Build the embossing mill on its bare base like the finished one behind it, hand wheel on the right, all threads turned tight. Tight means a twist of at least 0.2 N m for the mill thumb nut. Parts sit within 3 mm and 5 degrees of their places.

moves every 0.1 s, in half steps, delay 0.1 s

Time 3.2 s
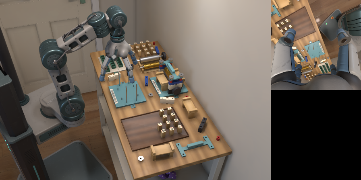C542 R476702516500600500437500578160t500407658i593500658m500593658r407500658e414665493

hold
R500494500
R500480500e500482500
R500464500e500464500
R500452500e500454500
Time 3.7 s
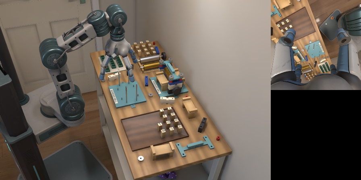C542 R476699516500600500437500578160t500407658i593500658m500593658r407500658e414664493

R500448500e504456501
R500452500e502458501
R500460500e500458500
R500472500e494458498
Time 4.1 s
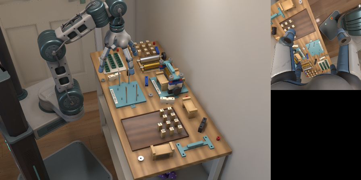C542 R476689516500600500437500578160t500407658i593500658m500593658r407500658e414654494

hold
hold
hold
hold
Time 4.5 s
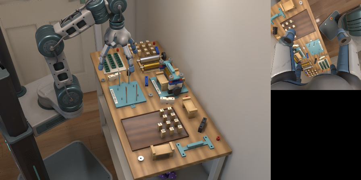C542 R476686516500600500437500578160t500407658i593500658m500593658r407500658e414649493

hold
hold
B501500494
B505500481
B509500463
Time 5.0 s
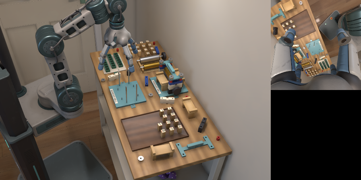C542 R476686516500600500438500578160t500407658i593500658m500593658r407500658e414649493

B512499448
R501500498 B514499438
B516499433
B516499433
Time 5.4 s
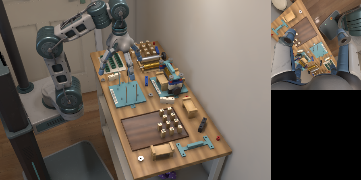C542 R480686503500600500451500587160t500407658i593500658m500593658r407500658e414649491

B515499438
B512499448
B509499461
R499500502 B505500477
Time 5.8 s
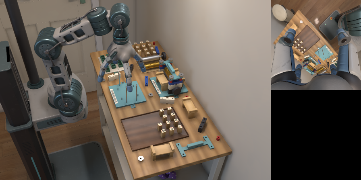C542 R481686490500600500466500594160t500407658i593500658m500593658r407500658e414649489

hold
hold
hold
hold
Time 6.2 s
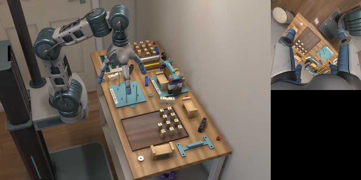C542 R481686487500600500470500595160t500407658i593500658m500593658r407500658e414649488

hold
hold
R502510522t500509500i491500500m500491500r509500500
R501524550500498500500t500512500i488500500m500488500r512500500
